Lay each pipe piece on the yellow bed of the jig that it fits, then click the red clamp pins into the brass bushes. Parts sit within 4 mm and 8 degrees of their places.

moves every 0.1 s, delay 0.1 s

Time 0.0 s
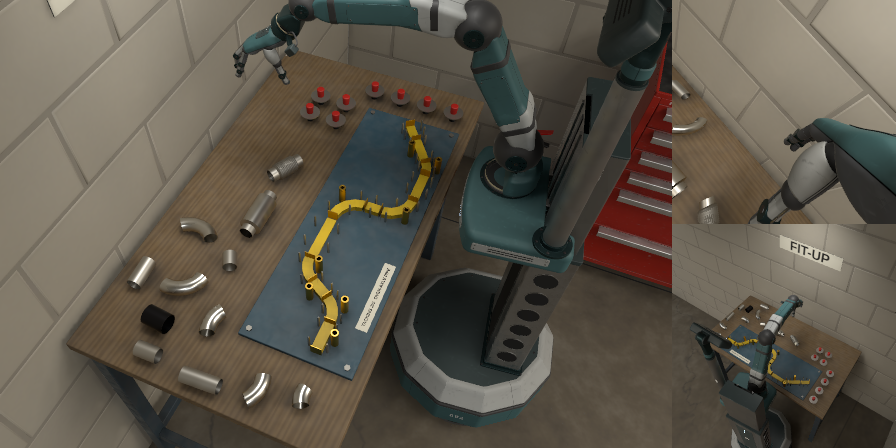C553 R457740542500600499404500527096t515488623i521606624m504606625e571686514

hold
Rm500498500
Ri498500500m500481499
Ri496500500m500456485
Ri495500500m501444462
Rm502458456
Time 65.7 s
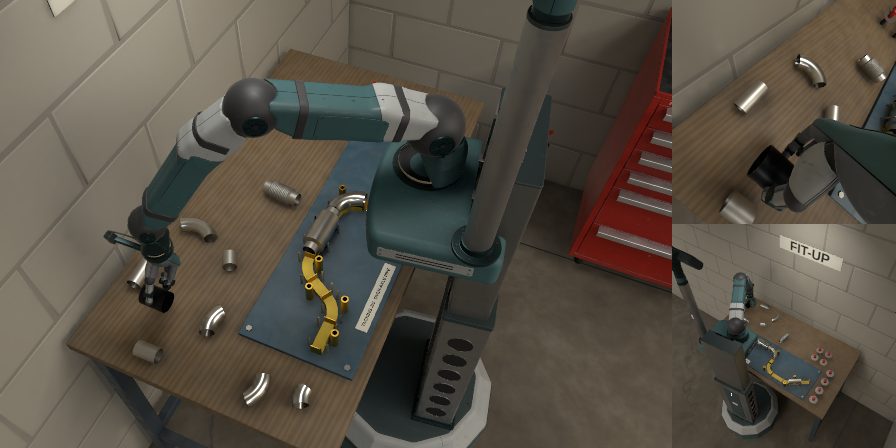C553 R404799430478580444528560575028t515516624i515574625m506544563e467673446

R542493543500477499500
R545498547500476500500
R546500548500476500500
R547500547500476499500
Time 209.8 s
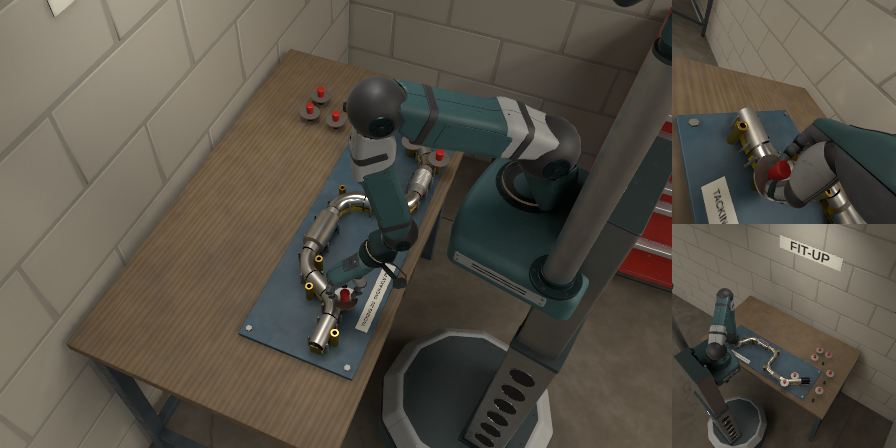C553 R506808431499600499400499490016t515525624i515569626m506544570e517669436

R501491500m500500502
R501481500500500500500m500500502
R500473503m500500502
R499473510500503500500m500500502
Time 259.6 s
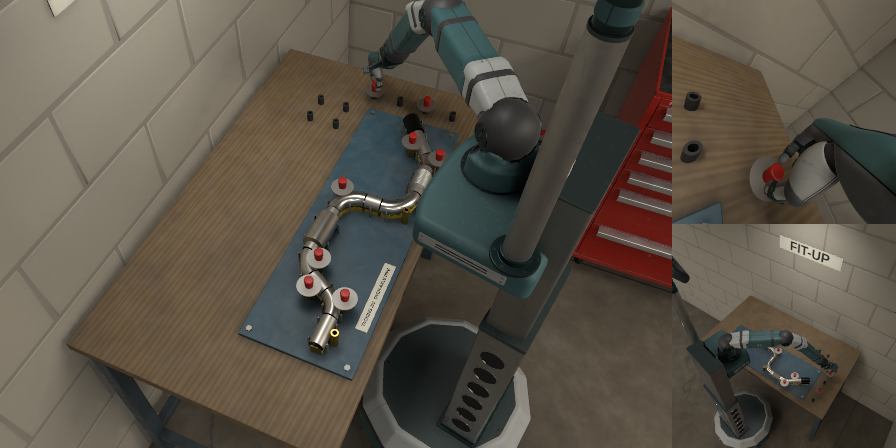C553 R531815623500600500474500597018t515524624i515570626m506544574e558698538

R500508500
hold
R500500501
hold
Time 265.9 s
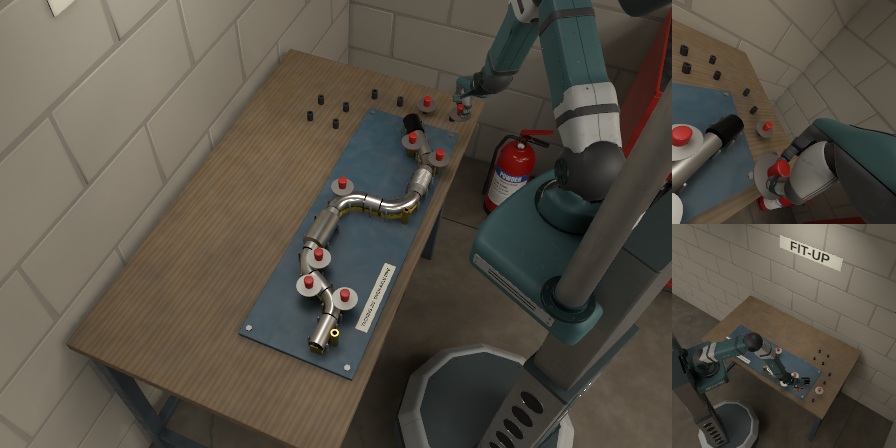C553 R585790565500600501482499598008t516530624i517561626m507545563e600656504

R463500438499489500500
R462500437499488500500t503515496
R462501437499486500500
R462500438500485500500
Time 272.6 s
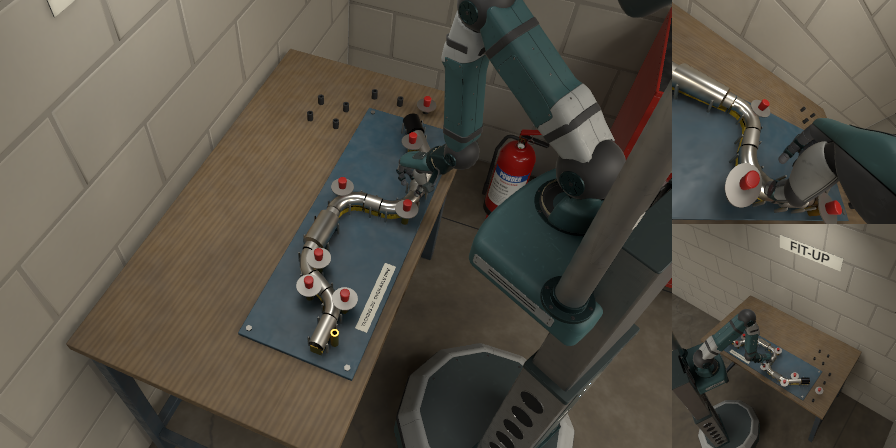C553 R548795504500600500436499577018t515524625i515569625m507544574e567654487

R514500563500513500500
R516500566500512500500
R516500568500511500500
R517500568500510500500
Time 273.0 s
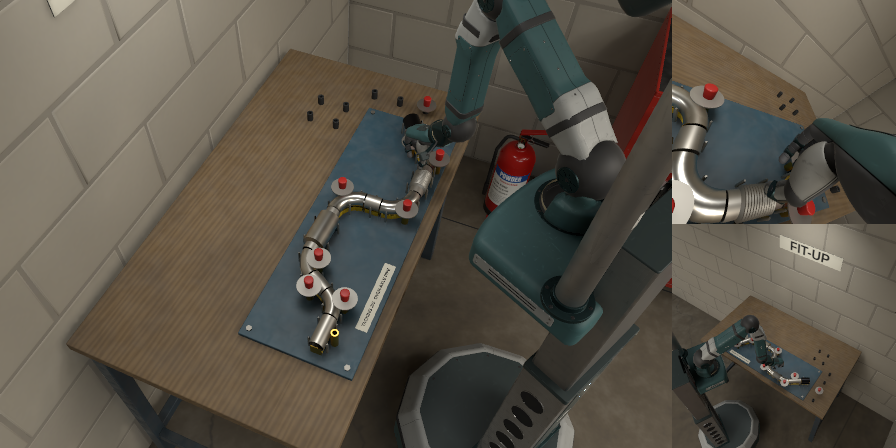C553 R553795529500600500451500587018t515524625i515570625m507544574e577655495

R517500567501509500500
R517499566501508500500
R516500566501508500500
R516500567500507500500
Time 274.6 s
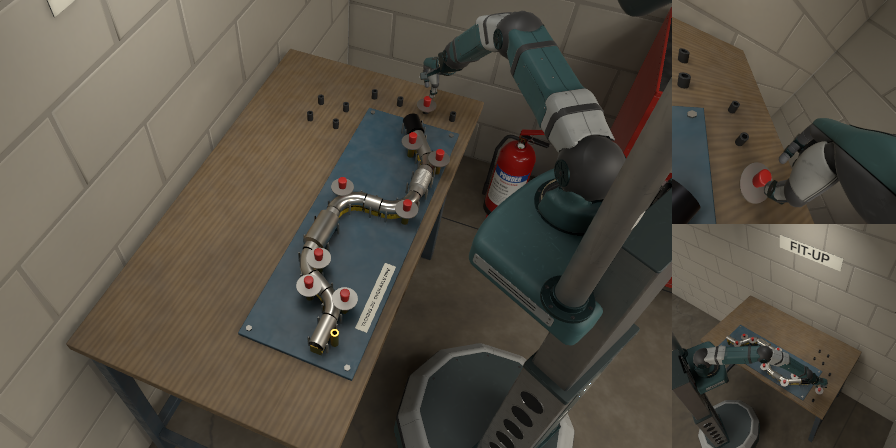C553 R570805606500600500479500598018t515524625i515570625m507544574e594693515

hold
hold
R500500499
hold
hold
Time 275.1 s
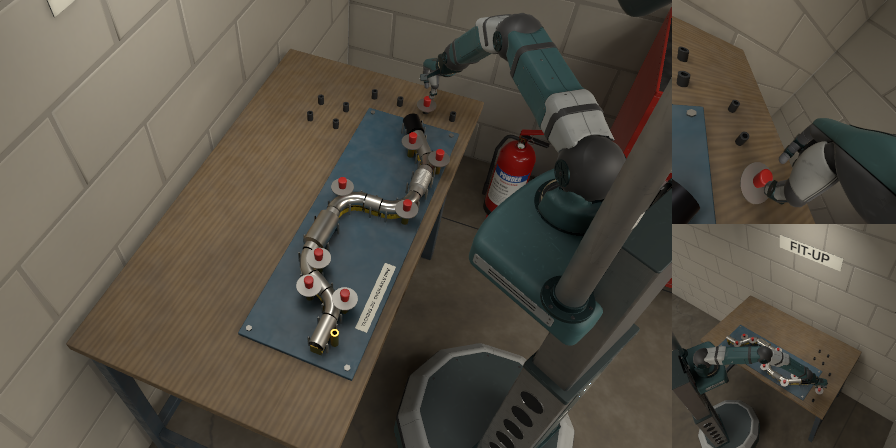C553 R570806606500600500479500598018t515524625i515570625m507544574e594694515

hold
R500502500
R500505500
R500510500
R500515500
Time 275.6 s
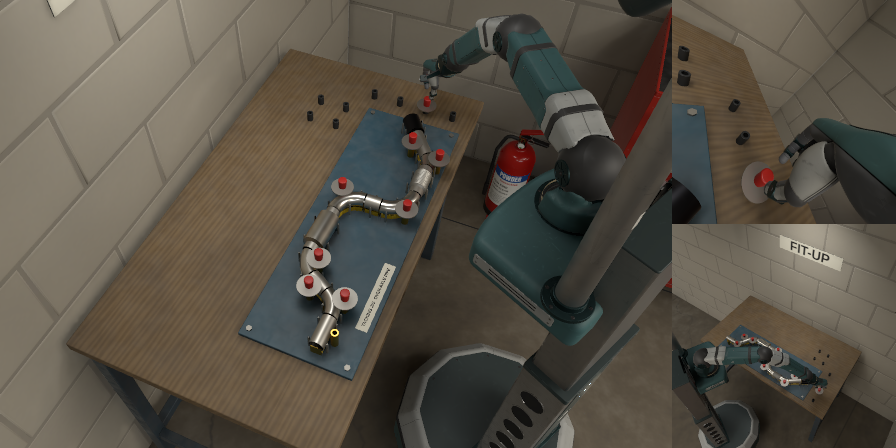C553 R570808606500600500478500598018t515524625i515570625m507544574e594696515

R500517499
R500517499
R500515500
R500513500
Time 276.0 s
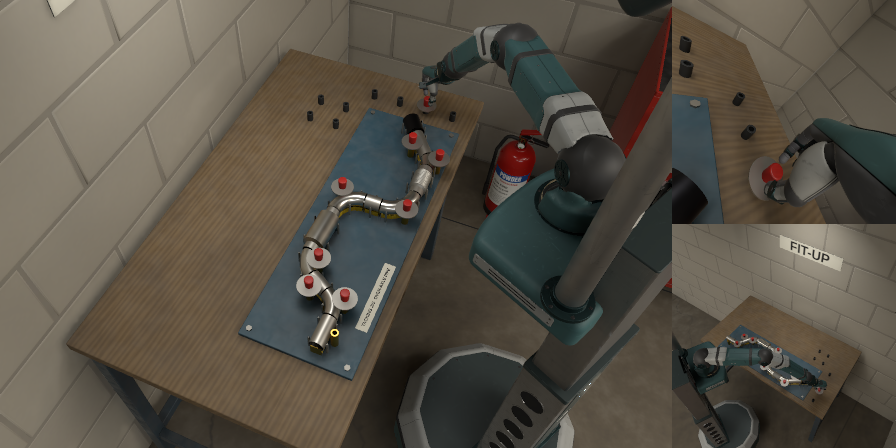C553 R570814606500600500478500598018t515524625i515570625m507544574e594703515

R500507500
R500504500
hold
hold
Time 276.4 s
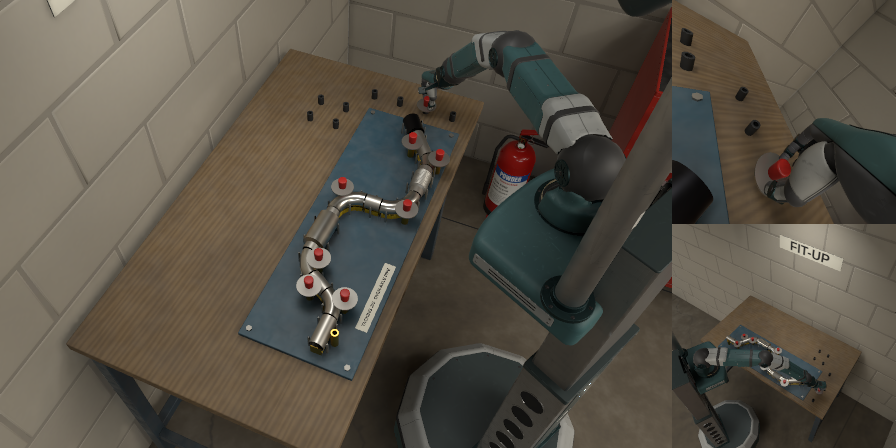C553 R570817606500600500478500598018t515524625i515570625m507544574e594705515

hold
Rt500506500i500496500
hold
hold
Rt500506499i500496500
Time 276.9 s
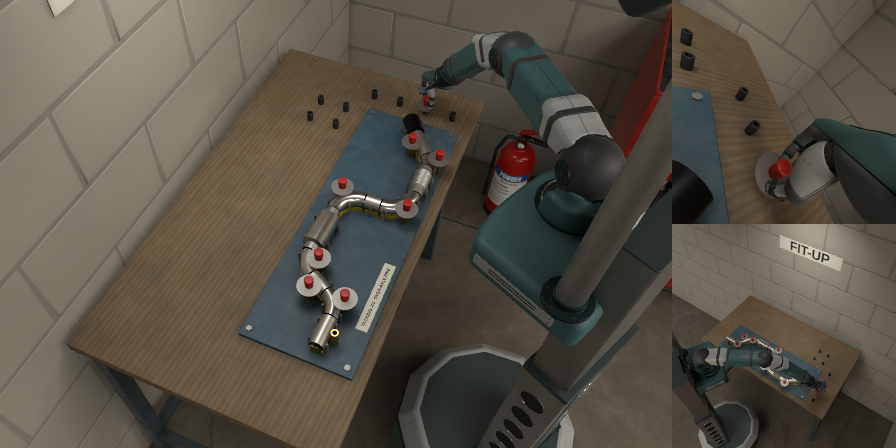C553 R570817606500600500478500598013t515528625i515567625m507544574e594705515

Ri500496500
Rt500505500i500496500
Rt500501500i500498500
Rt501507498i501493498m500499498
Rt501513496i502487496m500500497
Rt501514495i502486495
R500498500t501515495i502485495m500500497
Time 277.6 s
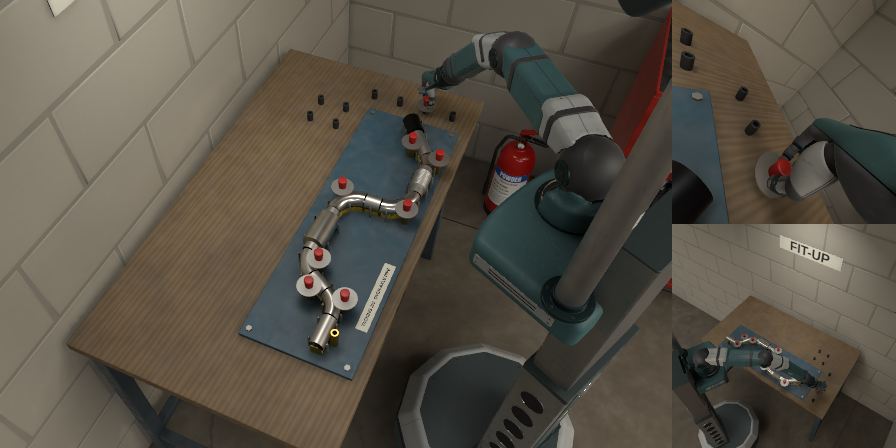C553 R570817606500600500478500598007t515532624i515563625m507544573e594705515

R500495500m500500497
R500485500m500500497
R500473500m500500497
R499461498
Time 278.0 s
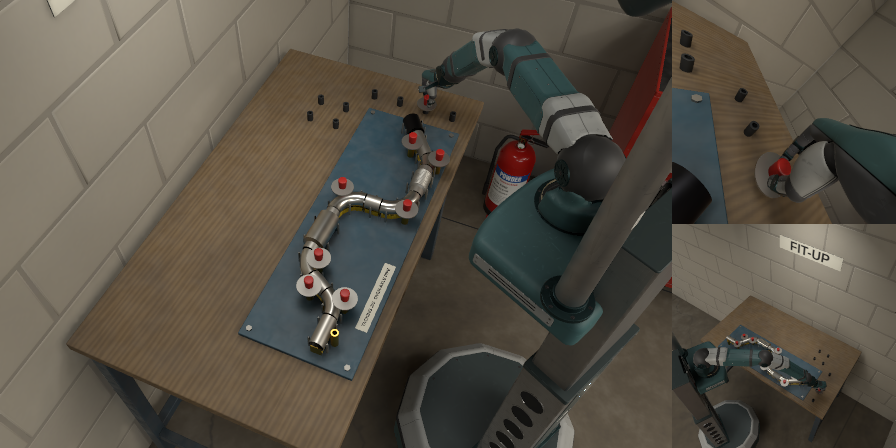C553 R570813606500600500478500598006t515532624i515563625m507544569e594699515

R498455495m500500497
R495456486500499500500
R491463474500497500500m500500497
R485473461499496500500
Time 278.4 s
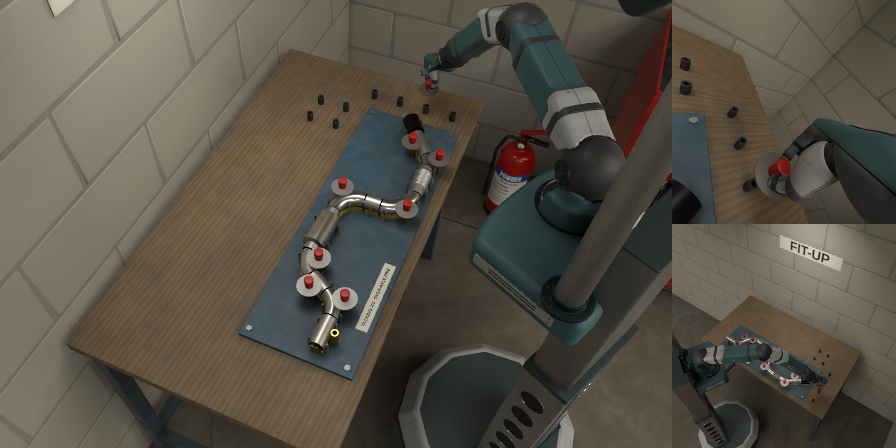C553 R569796602500600501478499597006t515532624i515563625m507544565e593679513

R481486449499495500500m500501498
R478495440499493500500
R477499436499492500500
R476500434499492500500
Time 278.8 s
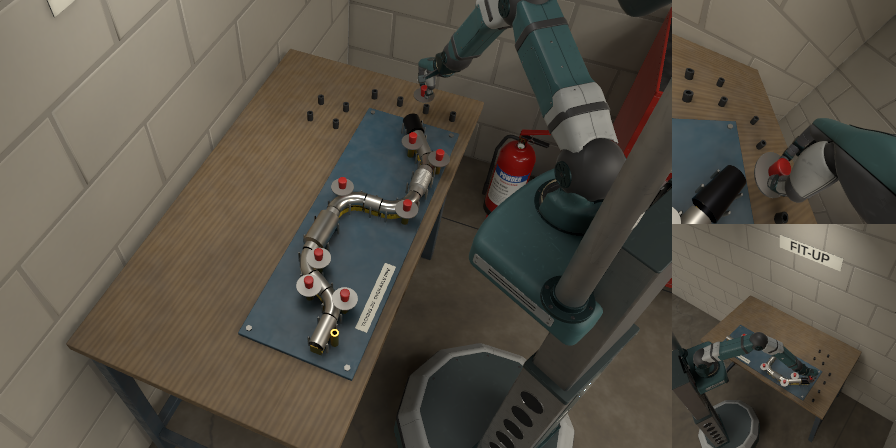C553 R562791581500600501470499595007t515532624i515563625m507545563e588664505

R475501434500491500500
R475501434500490500500
R475500434499490500500
R475500433499489500500
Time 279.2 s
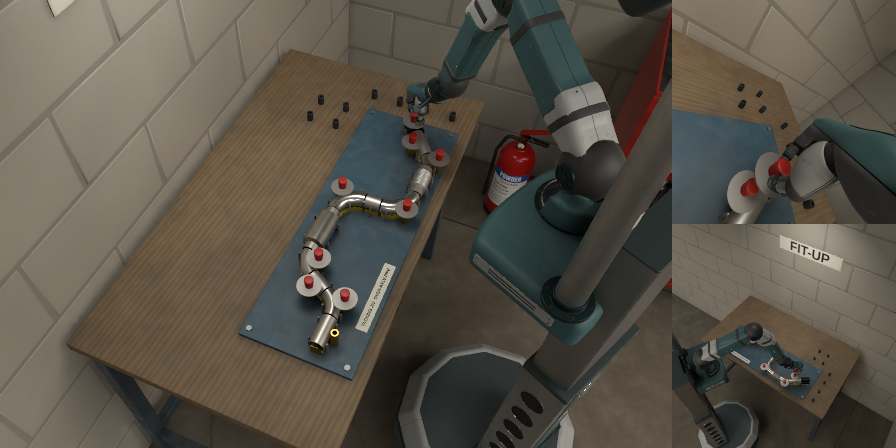C553 R553791557500600501459499591007t515532624i515563625m507545563e583658500

R474501433499488500500
R474501433499487500500
R474500434499487500500
R474501433499486500500
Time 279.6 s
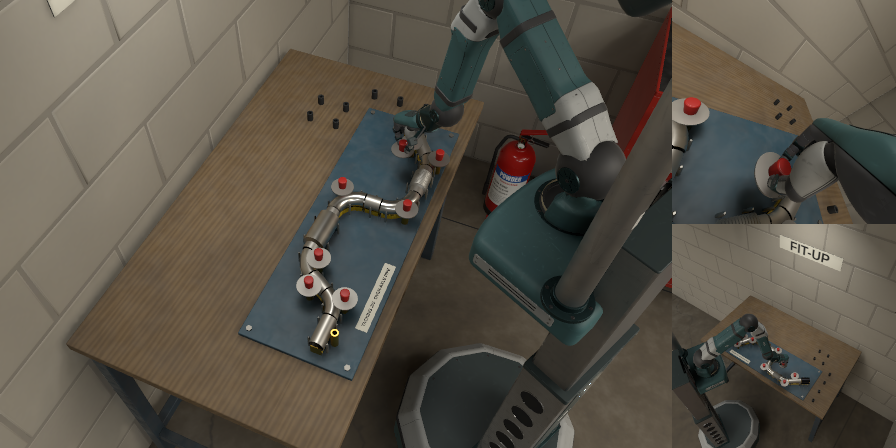C553 R544791530500600501445499583007t515532624i515563625m507545563e574652491

R474501433499484500500
R474500432500483500500
R474500432500483500500
R474501432499482500500
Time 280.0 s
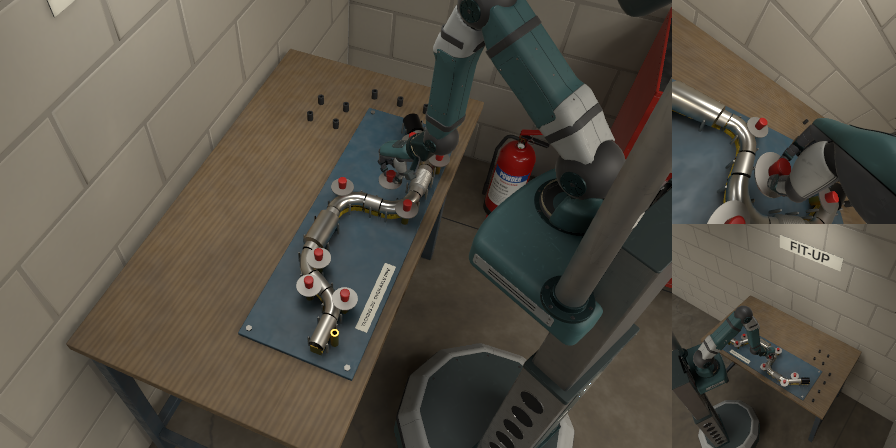C553 R534791504500600501428499569007t515532624i515563625m507545563e563650480

R474501432499481500500
R474500432499480500500
R474500431499480500500
R474500430499480501500
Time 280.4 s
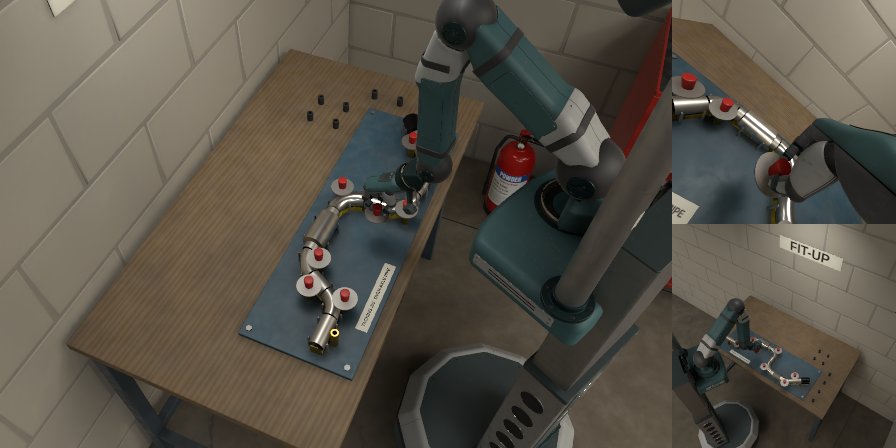C553 R524791474501600501411500545007t515532624i515563625m507545563e550650461

R474501430499479501500
R474501430499479500500
R474501430499480500500
R475500431499481501500
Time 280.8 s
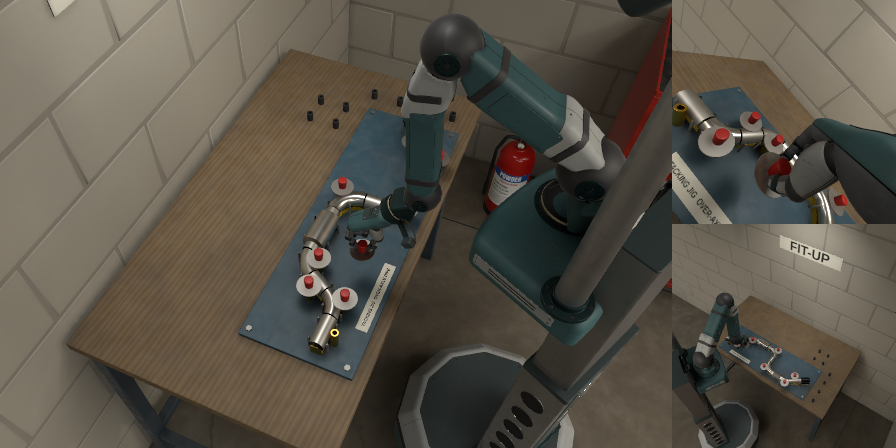C553 R515791450500600501402500521007t515532624i515563625m507545563e545650447

R476500432499482501500
R478500437499484500500
R481500444500486500500
R485500455500489500500
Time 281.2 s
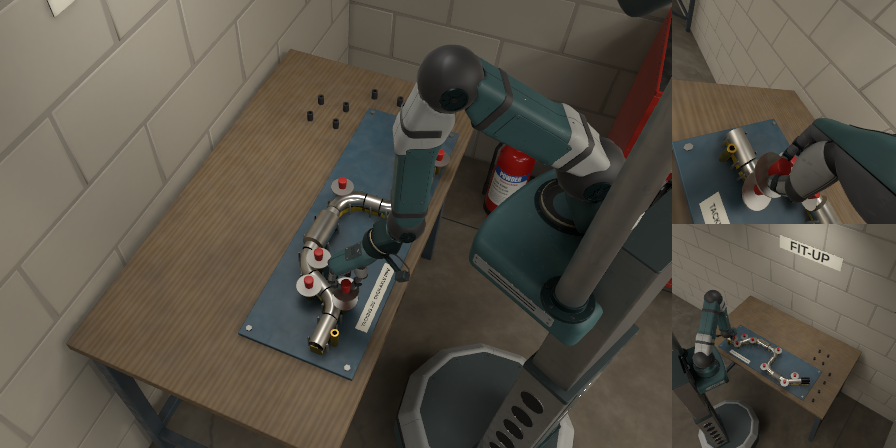C553 R505791421500600500400500493007t515532624i515563625m507545563e543651426

R489500466499492500500
R493500478499496500500
R496500488
R498500494500499500500
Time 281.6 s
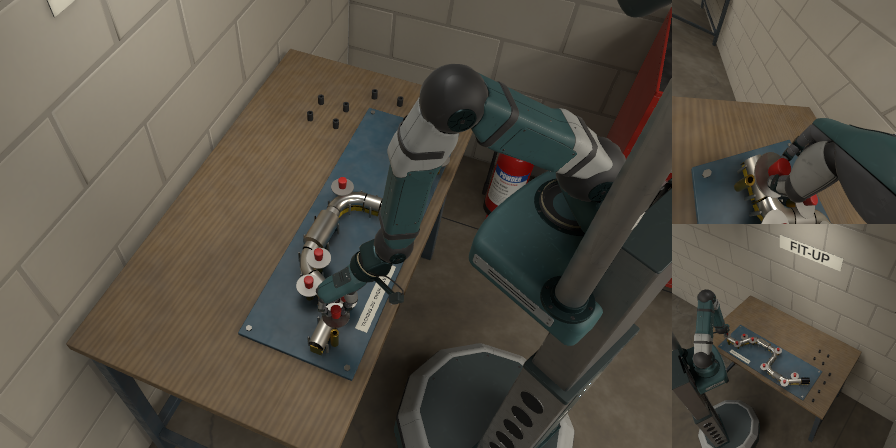C553 R501791410500600500401500484007t515532624i515563625m507545563e544652420

hold
hold
R500499500500500501500
hold
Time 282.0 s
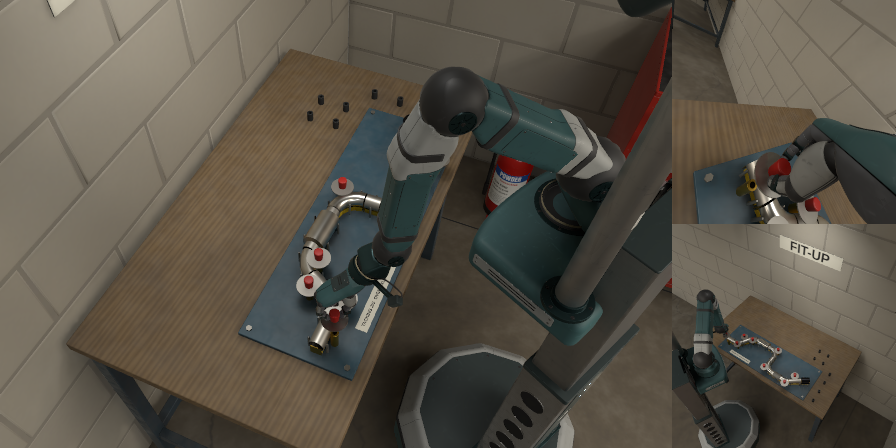C553 R500791409500600500401500483007t515532624i515563625m507545563e544652420

hold
R500503500
R500506501
R499512501500500499500
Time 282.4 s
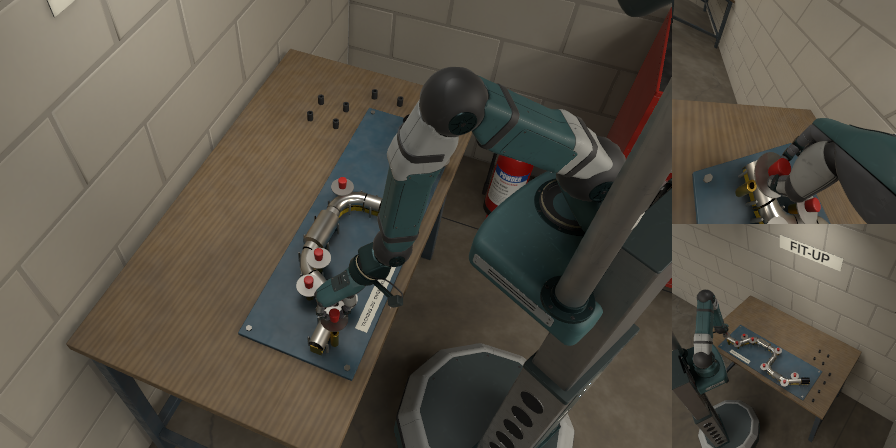C553 R500791409499600500402499483007t515532624i515563625m507545563e543652420

R499517502
R499520502
R500520501500500500500
R501518500
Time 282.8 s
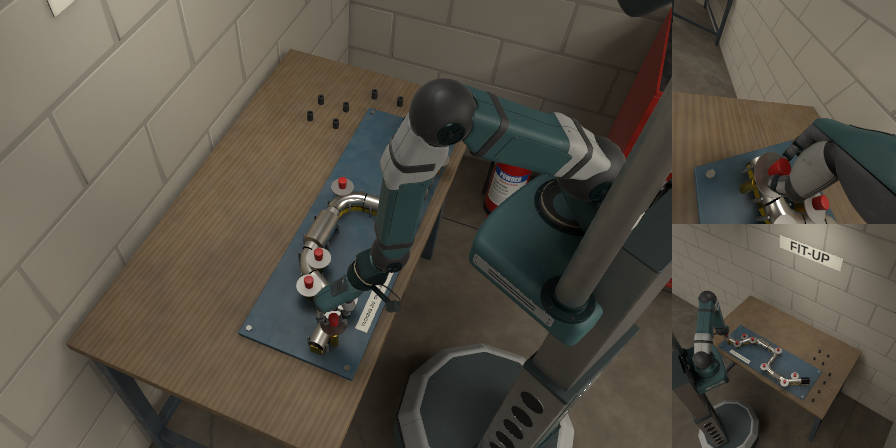C553 R500799409500600500401501483007t515532624i515563625m507545563e539660420

R500514500
R500509500
R500505500
R499502500
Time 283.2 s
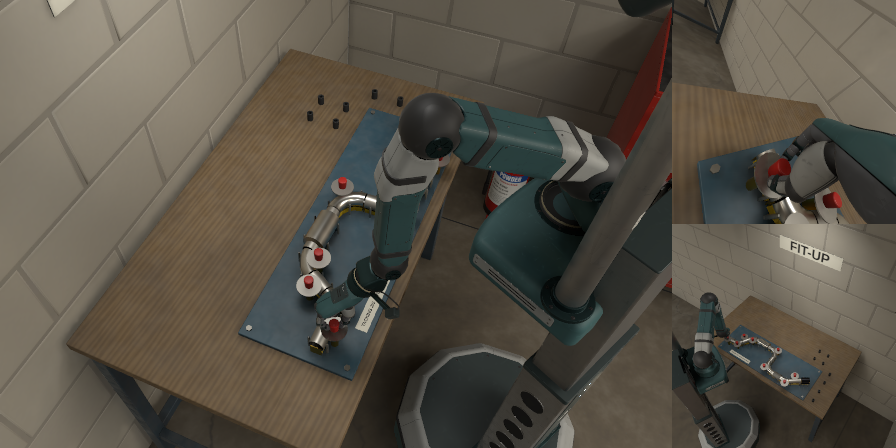C553 R500804409501600500401501483007t515532624i515562625m507545563e537663419

hold
hold
R499502500
R499505500
R499509501
